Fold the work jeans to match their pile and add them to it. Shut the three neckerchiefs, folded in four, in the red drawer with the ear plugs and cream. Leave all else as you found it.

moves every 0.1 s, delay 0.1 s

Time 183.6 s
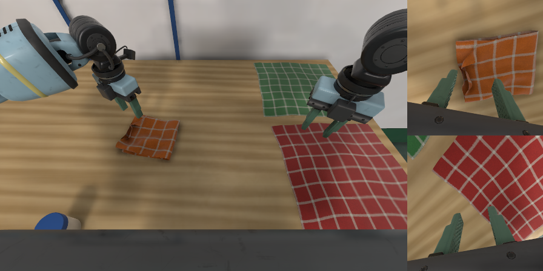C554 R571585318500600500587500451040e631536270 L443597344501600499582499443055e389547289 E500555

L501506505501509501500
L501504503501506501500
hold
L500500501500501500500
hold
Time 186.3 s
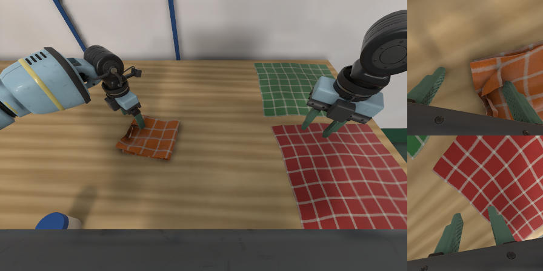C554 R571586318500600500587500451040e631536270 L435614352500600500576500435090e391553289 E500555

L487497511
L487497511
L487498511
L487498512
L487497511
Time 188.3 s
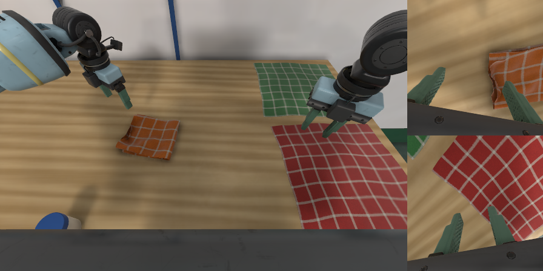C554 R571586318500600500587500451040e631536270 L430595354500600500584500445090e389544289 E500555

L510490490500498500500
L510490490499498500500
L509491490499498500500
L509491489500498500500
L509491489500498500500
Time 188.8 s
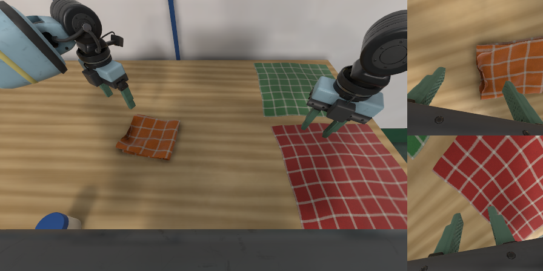C554 R571586318500600500587500451040e631536270 L435589348500600500586500448090e388543288 E500555

L508492491500498500500
L507493493
L505495495500499500500
L504496496
hold
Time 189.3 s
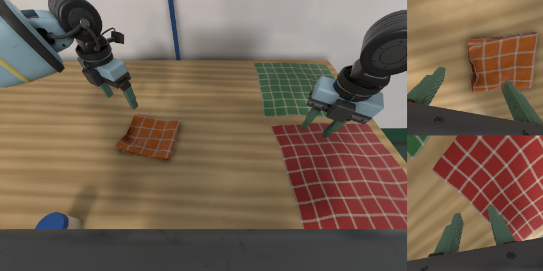C554 R571586318500600500587500451040e631536270 L439586345500600501587501450090e388541288 E500555

hold
hold
hold
B499497500
B498494500
B498491500
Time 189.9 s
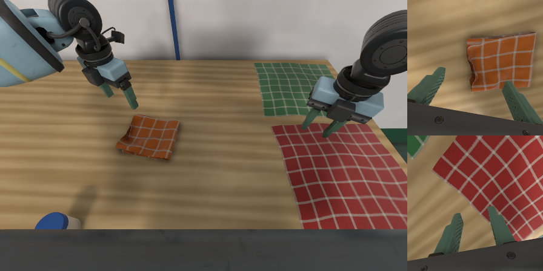C554 R571586318501600500587500451040e631536270 L439586344500600500587500450090e388541288 E500555

B497487500
B496484500
B496482500
B496479501
B495476501
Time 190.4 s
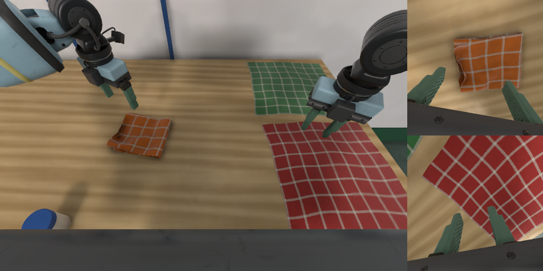C554 R571586318501600500587500451040e631536270 L439586344500600501587500450090e388541288 E500555

B494474500
L501499499 B493472500
B493470501
B493468501
B492466500
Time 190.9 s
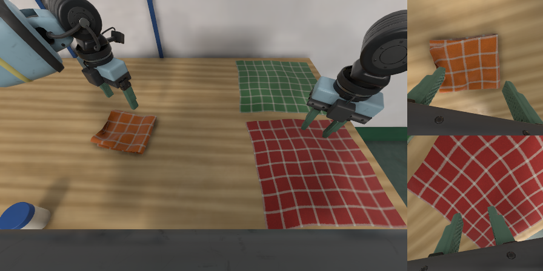C554 R571586318501600500587500451040e631536270 L439586344500600501587500450090e388541288 E500555

B492464500
B492463501
B491462501
B491462500
B491461500
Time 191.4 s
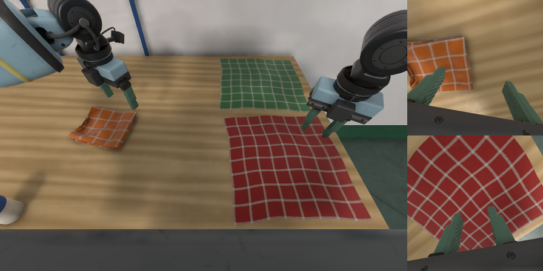C554 R571586318501600500587500451040e631536270 L439586344500600500587500450090e388541288 E500555

B491461501
B491462501
B491462500
B492462500
B492463501
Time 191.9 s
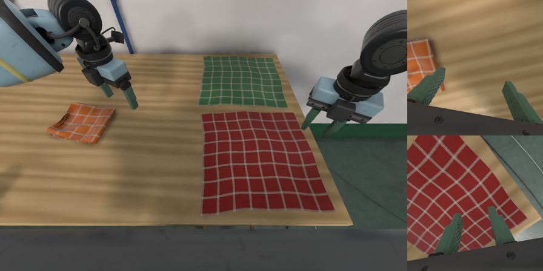C554 R571586318500600500587500451040e631536270 L439586344500600501587500450090e388541288 E500555

B492464501
B492465500
B492467500
B493469501
B494471501
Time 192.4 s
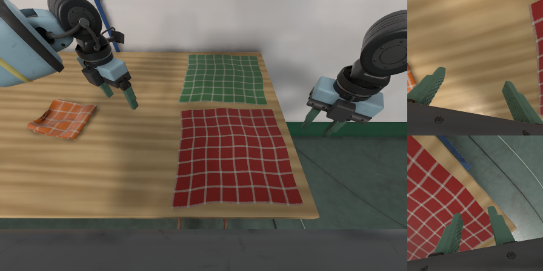C554 R571586318500600500587500451040e631536270 L439586344500600501587501450090e387541288 E500555

B494474500
B494476500
B495479500
B496481501
B496484500
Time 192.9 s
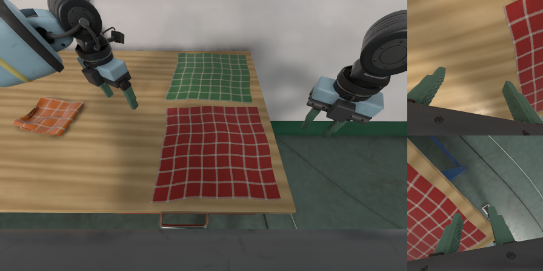C554 R571586318500600500587500451040e631536270 L439586344500600501587501450090e387541288 E500555

B497486500
B498490500
B498493500
hold
hold
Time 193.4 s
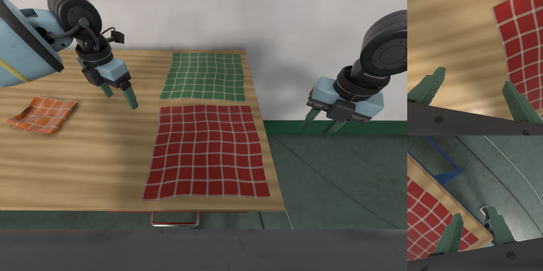C554 R571586318500600500587500451040e631536270 L439586344500600500587501450090e387541288 E500555

hold
hold
hold
hold
R498501504500496500506 L502501502500502500460
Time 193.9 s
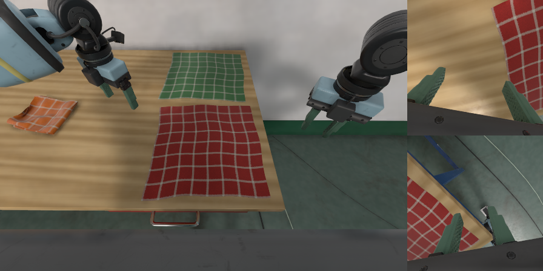C554 R571586318500600500587500451040e631536270 L439586344500600501587500450090e388541288 E500555

R495502508500490500500 L503502503500505500460
R492503512500486500500 L505503505500507500461
R491504515500483500500 L507504507500509500500
R491504516500481500500 L508504507500510500500
R491504516500481500500 L507504507500509500500
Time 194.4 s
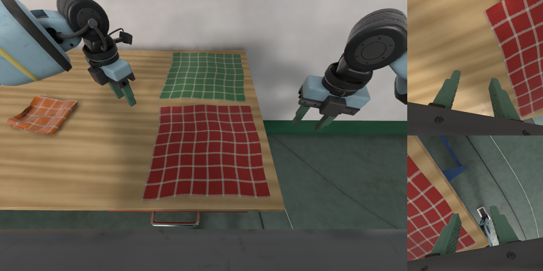C554 R567587324500600500597500476046e626537276 L442587347500600500579500439046e391542291 E500555

R490504515500482500500 L507504507500509500500
R490504515500482500500 L507504507500510500500
R490504516500482500500 L507504506500509500500
R490504516501481500500e489498511 L508504506500509500500
R491503516501481500500 L507504507501509500500
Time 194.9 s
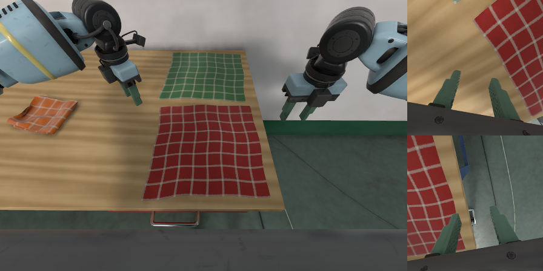C554 R562589333500600500599500512046e620538283 L446589351500600500567500426046e396543293 E500555

R491503515500482500500 L507503507501509500500
R490504516500482500500 L507503507500510500500
R490504516500481500500 L507504507500510500500
R491504516500482500500 L507505507500509500500
R491504515500482500500 L507504507500509500500
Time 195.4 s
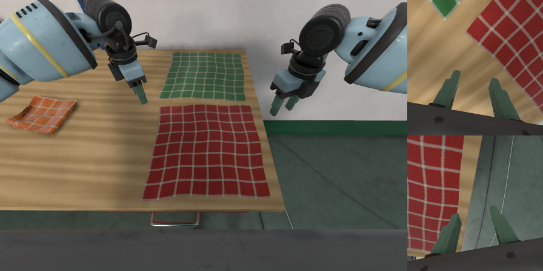C554 R557591342500600500589500545046e612539289 L449591355500600500552500415046e401543296 E500555

R490504515501481500500 L508504507500509500500
R490504516501481500500 L507504507500509500500
R490504516500482500500 L507504506500510500500
R491503516500482500500e484498509 L507504506500510500500
R491504516500481500500 L508504507500509500500
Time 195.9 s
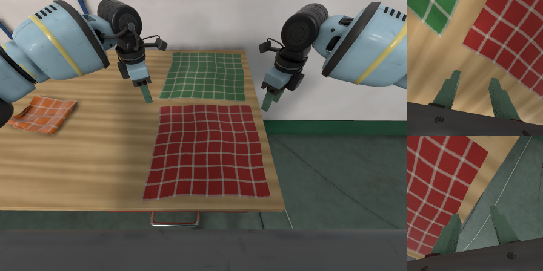C554 R552594350500600500567500574046e604540295 L453594359500600500536500407046e407544298 E500555

R491504516501481500500 L507504507501509500500
R490505515500482500500 L507505506500509500500
R490503515500482500500 L507503507500509500500
R490504516500481500500 L507504507500510500500
R491504516501481500500 L507504507500510500500
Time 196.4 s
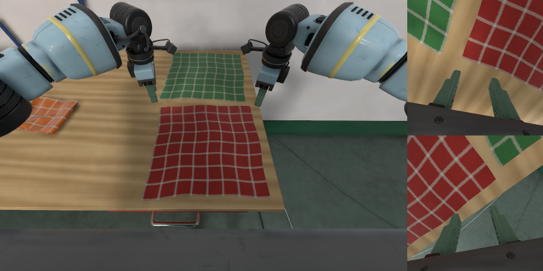C554 R547596359500600499537500593046e594541299 L457596363500600500519500402046e413545301 E500555

R490504516501481500500 L508504507500509500500
R490504515500482500500 L507504507501509500500
R491503514500484500500 L506503506501508500500
R493502511501487500500 L505502505500507500500
R495502508501491500500 L504502503500505500500
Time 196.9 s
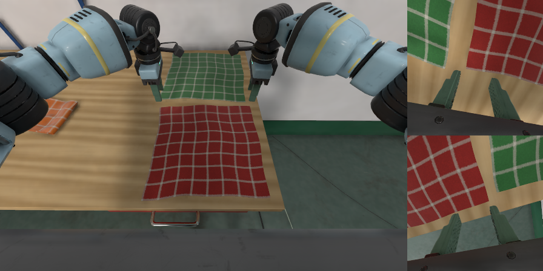C554 R542598367500600500506500600046e584543303 L461598366500600500503500400046e419545302 E500555

R497502506500493500500 L503501502500503500500
hold
hold
hold
hold
R501509500 L499510500
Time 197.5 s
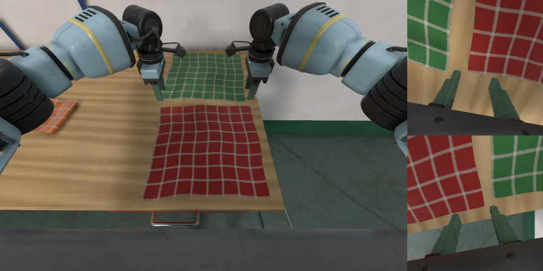C554 R541599368500600500500500600046e581543303 L462599367500600500500500400046e420545303 E500555

R502519500e502506499 L498520499
R503528500 L496528498
R504531500 L496530498
R503528499 L496527499
R503522499 L496521499
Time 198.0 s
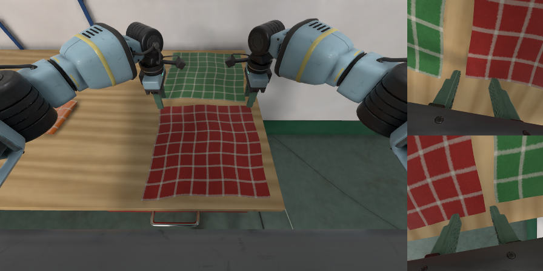C554 R543611368500600500500500600046e581549302 L460611366500600500500500400046e419552301 E500555

R502515500 L498515499
R502512500 L499511499
R501508500 L499508500
R501507500 L499506500
hold
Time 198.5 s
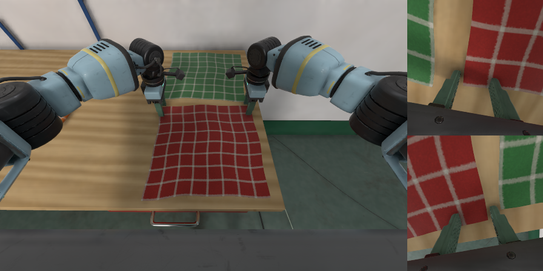C554 R544618368500600500500500600046e581552302 L459617366500600500500500400046e419554301 E500555

hold
R500503499500500500477 L499504499500500500478
R500503497 L499504497
R501503497 L499504496
R501503497 L500504496
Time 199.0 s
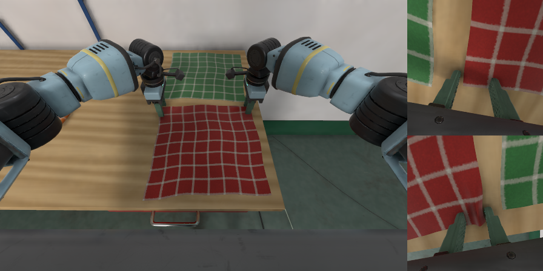C554 R543618367500600500500500600023e582552302 L459617365500600500500500400045e418554301 E500555

hold
hold
hold
L499504501500500500497
hold
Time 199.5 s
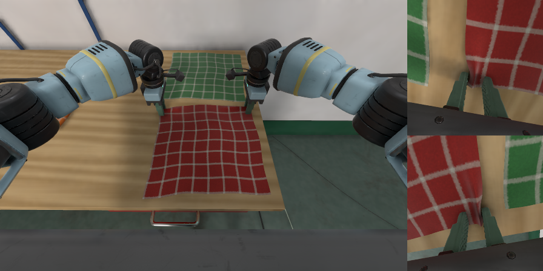C554 R543618367500600500500500600023e583552302 L459617364500600500500500400021e417555301 E500555

hold
R500503498500500500490 L500504499501500500490
R501503497500500500490 L500504498501500500490
R501503497500500500491 L499504497500500500495
R501503497500500500494 L499504496500500500495
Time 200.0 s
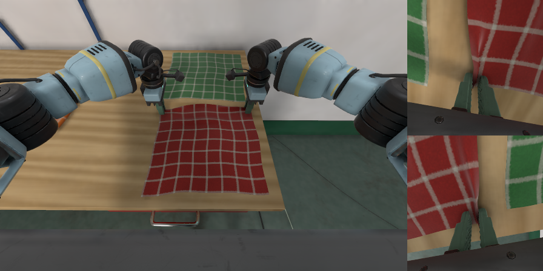C554 R544618366500600500500500600010e584552302 L459617364500600500500500400005e416555301 E500555

R500503497499500500495
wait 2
R501503500
hold
R501501499 L500503499
R501496495502500500500 L500497496501500501500
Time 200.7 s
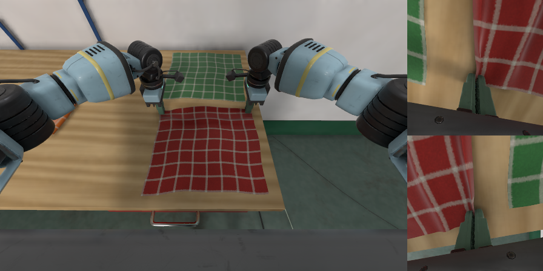C554 R543618365500600500500500600002e585552301 L459617363500600501500501400003e415555300 E500555

R501489492504501500500e518490496 L500491493503500500500
R501482489505501500500 L500483490504500500500
R501479486505500500500 L500479488505500500500
R501480484505500500500 L500480487506500500500
R501481484506500500500 L500482486506500500500
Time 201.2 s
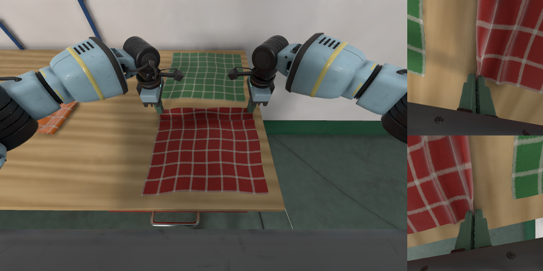C554 R544610359500600508500492600002e596547298 L459610358500600508500508400002e406551297 E500555

R501482483507500500500 L499483485506500500500
R501483482508500500500 L499484483507500500500
R500484481508500500500 L500485482508500500500
R500486481509500500500 L500486481509500500500
R501488482508500500500 L499488482509500500500
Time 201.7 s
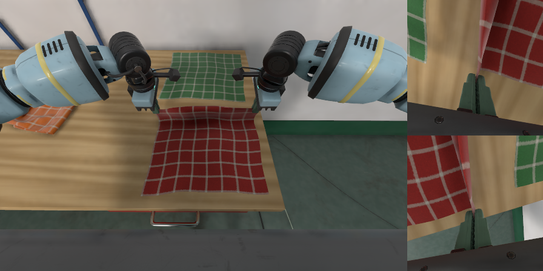C554 R544600349500597523500477597002e607543292 L459600349500597523499523403002e395548293 E500555

R501490483507500500500 L499490483508500500500
R500493487506500500500e509494494 L500493486505500500500
R500496490504500500500 L500496490503500500500
R501499495502500500500 L500499495502500500500
hold
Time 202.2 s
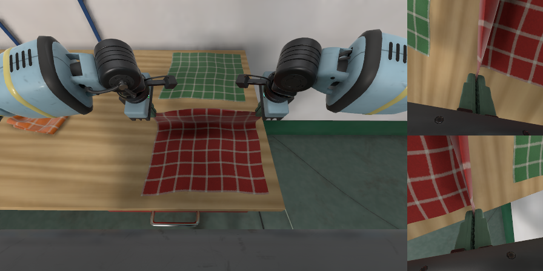C554 R544596342500594534500466594002e613541289 L459596341500594534500534406002e390547289 E500555

hold
R500500500
hold
B496500500
B484500500
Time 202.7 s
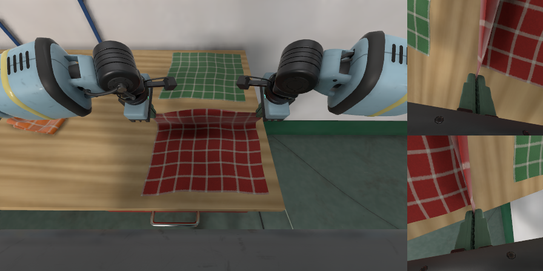C554 R544596342500594534500466594002e612540289 L459596341500594534500534406002e390547289 E500555

L499499499 B468500500
B455501500
B449501500
B452500500
B462500500
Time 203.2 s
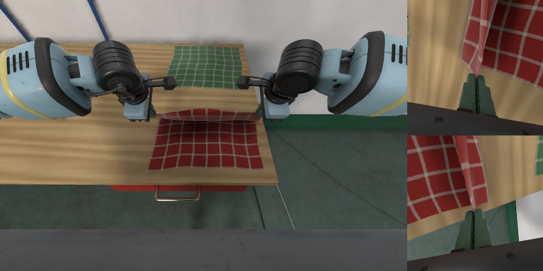C554 R544596342500594535500465594002e613541290 L459596341500594534500534406002e390547290 E500555

L501501502 B479500500
hold
hold
hold
hold
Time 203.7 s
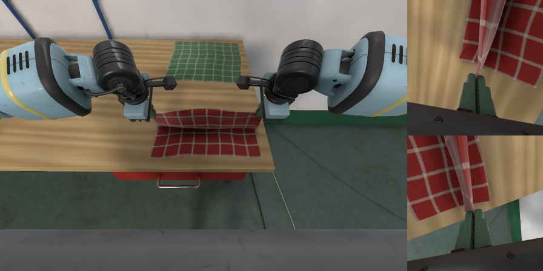C554 R544596342500594534500466594002e612540288 L459596341500594534500534406002e390547289 E500555

hold
hold
hold
R501505495503500500500 L499504495503500500500
R501509488507500500500 L498509488507500500500
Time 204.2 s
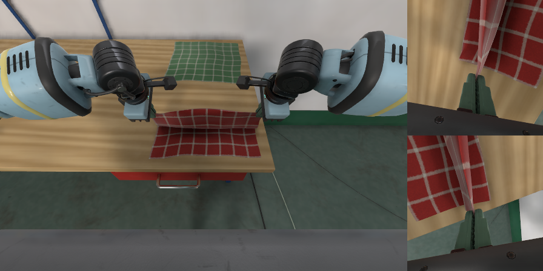C554 R544597341500593536500464593002e613541288 L459597340500593536500536407002e389547289 E500555

R502513483510500500500 L496513484510500500500
R502515482512500500500 L496515482512500500500
R502518482512501500500 L497517481512499500500
R502518482511501500500 L497518481511499501500
R503518481510501499500 L497519481510500501500
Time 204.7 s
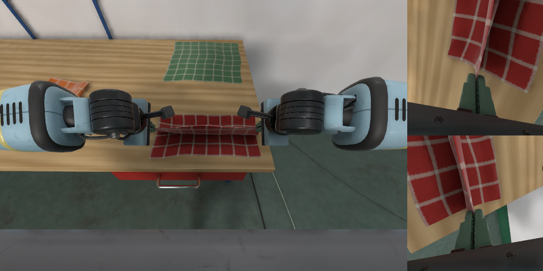C554 R544605331499584554500446584002e618548284 L458605330501584554500554416002e384554283 E500555

R502517482509501499500 L498518482509500500500
R501517484508500500500 L498518483508499500500
R501516486507500500500 L497516485507499501500
R502512490505501499500 L498512489505499501500
R501508494504501499500 L498508493504499501500
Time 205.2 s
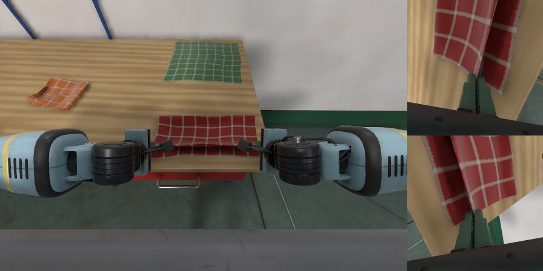C554 R544614323500576565500435576002e619557281 L458613322501575566500566425002e382562279 E500555

R501504497 L498505497
L498502499
hold
hold
R501498496497500499523e500494502 L499498496498500501523
R500496491495500499500e500492503 L499496491495500501500
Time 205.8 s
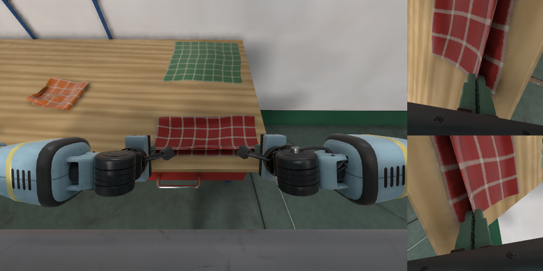C554 R544615322500575567500433575002e619557281 L458614320501574567500567426002e382563279 E500555

R501493491494501499500 L499493491493499500500
R500492492492501500500 L501492492492499500500
R500491493490500500500 L501491494491500500500
R501490494490499500500 L500491495490500500500e500486505
R501490494491500500500 L499491495490500500500
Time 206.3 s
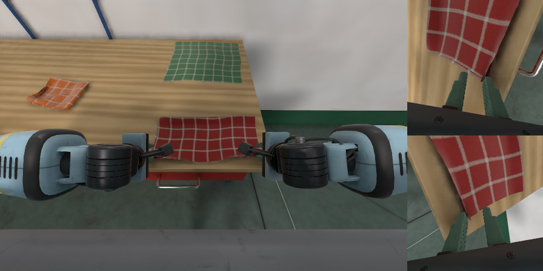C554 R544610317500584555500445584025e620552282 L458610316500583555500555417025e382558280 E500555

R501490495492500500500 L500491496492500500500
R501494497495500500500 L500494498495500500500
R500498499
hold
hold
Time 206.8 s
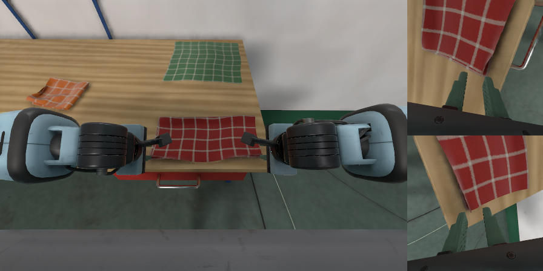C554 R544607315500588547501453588025e620549282 L458607315500588547500547412025e382555281 E500555

hold
hold
hold
L501499501
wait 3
R504496502498500500500 L502495502498496499521
R509491504495500500500 L505489505495492498500
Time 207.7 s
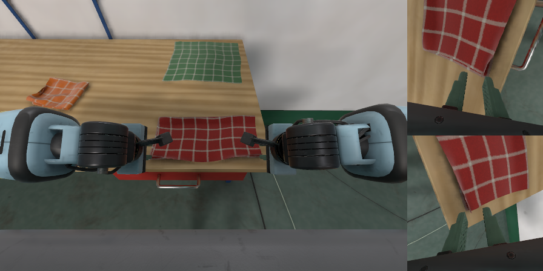C554 R545606316500589546501454589025e621548282 L459606315500589546502546411031e383555282 E500555

R514488505493501500500 L510484507493490497500
R517486506492501500500 L513482508492487496500
R517485507491501500500 L515482508492486495500
R518485507491501500500 L517484508491486495500
R519487506491501500500 L519487507491486495500
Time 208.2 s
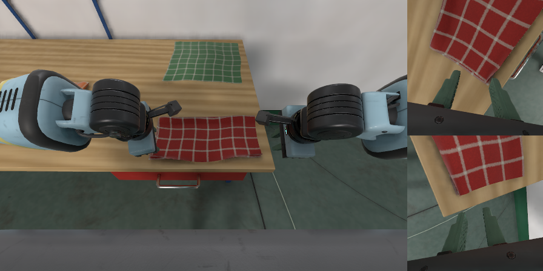C554 R554598319500595532502468595025e626542277 L466597319498595532527531409046e392552290 E500555

R520488506491501500500e508488491 L521488506491486495500
R520489506491501500500 L521492505491486496500
R519489506491501500500 L521495505492486496500
R517492504494501500500 L519498504495485497500
R514493504496501500500 L517499503497484498500
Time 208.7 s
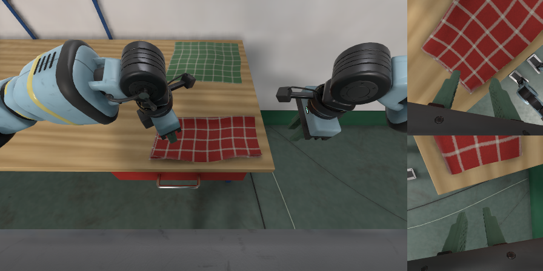C554 R564593322500599517504483598025e629538273 L477593322499599517554515417046e404552296 E500555

R513495503497500500500 L515500502498483499500
R513495503497501500500 L515500502499483499500
R513495503497501500500 L517500502499483499500e516494507
R513495503498501500500 L518501502498483499500e518487508
R514495503498501500500 L519501502498483499500e519491507
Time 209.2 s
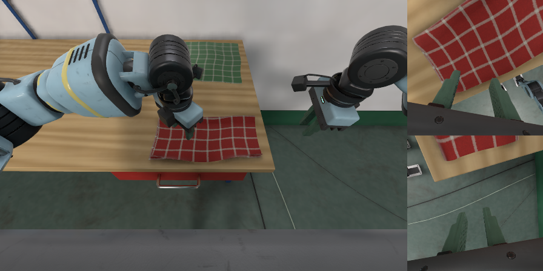C554 R571590323500599511506489599025e631537270 L486593324497599513578511438046e414550300 E500555

R514496503497501500500 L520500502499483498500
R514496503497501500500 L520501502499483499500
R514496503497501500500 L521502502498484499500
R515496503497501499500 L522502501498483499500
R515497503497501499500 L522502501498483499500
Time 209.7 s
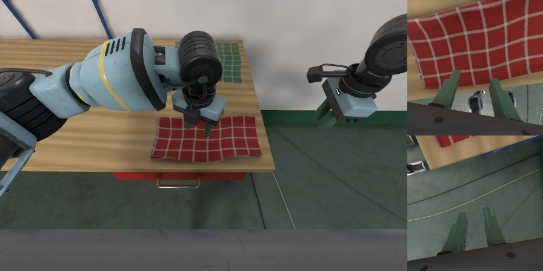C554 R579587325500600506508494600025e633537268 L497594325496600508594507466046e426550303 E500555

R515497503497501500500 L522502501498484498500
R515497503 L523502501499484498500
R513497502498500500500 L522502501499485499500
R511497502498500500500e501496498 L518503500499487500500
R508498502498501500500 L513502500499490499500
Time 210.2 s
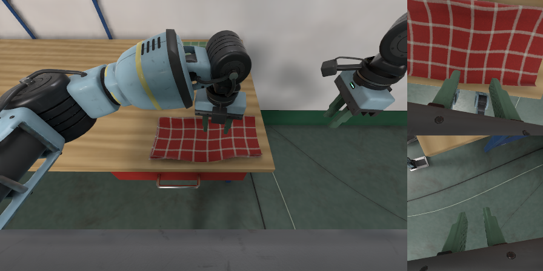C554 R586586326500600501508499600025e634536266 L509595325496600504600504494046e438552303 E500555

R506499501 L509502500500494499500
L505501500500497500500
R501500500
hold
hold
B501498500
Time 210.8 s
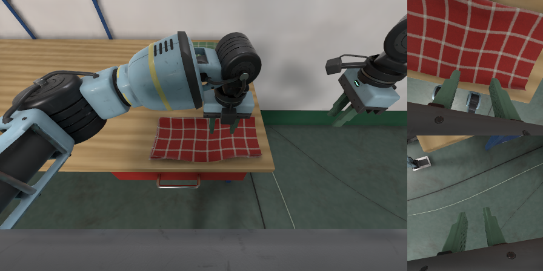C554 R588586327500600500509500600025e634536266 L511596325496600504600504500046e441552303 E500555

B503493500
B506485499
B508478499
B510473499
B512469499
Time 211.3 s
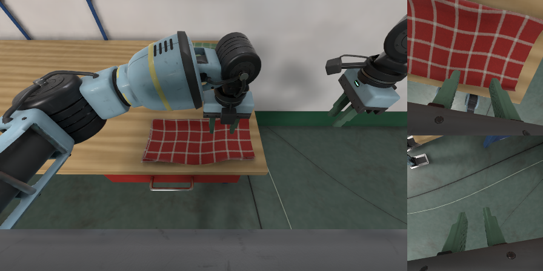C554 R588586327500600500509500600025e634536266 L512596325496600504600504500046e441552303 E500555

B512468499
B512470499
B511472499
B509477499
L499500500 B506483500
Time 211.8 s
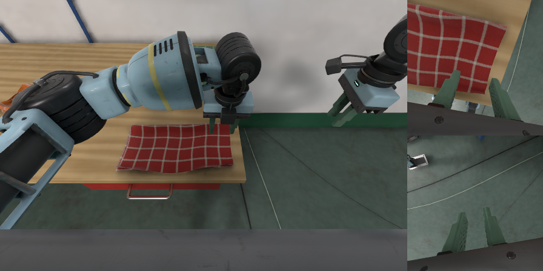C554 R588586327500600500509500600025e634536265 L511596325496600503600504500046e440552303 E500555

B504490500
hold
hold
hold
hold
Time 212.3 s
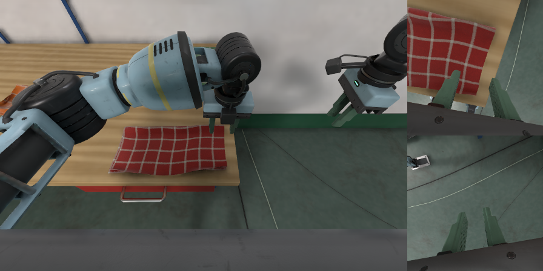C554 R588586327500600500509500600025e634536266 L512596326496600504600504500046e441552303 E500555

hold
hold
hold
L500509500
L500519499499500500500
